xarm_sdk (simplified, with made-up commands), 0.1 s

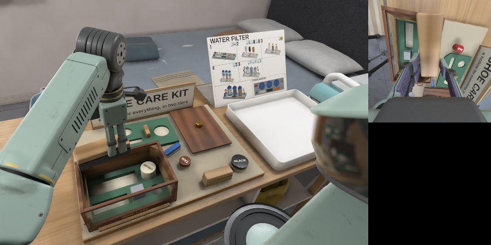R 623 79 1032, 7 3 -100, 99 -7 7, 43. Base. Camera 201 199 1458, 59 -48 -65, -59 -81 6
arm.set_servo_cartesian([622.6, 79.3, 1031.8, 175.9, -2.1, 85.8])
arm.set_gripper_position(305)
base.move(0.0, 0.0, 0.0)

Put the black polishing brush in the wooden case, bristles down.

arm.set_servo_cartesian([606.5, 75.6, 998.8, 175.9, -2.1, 78.8])
arm.set_gripper_position(248)
base.move(-0.1, 0.1, 0.0)
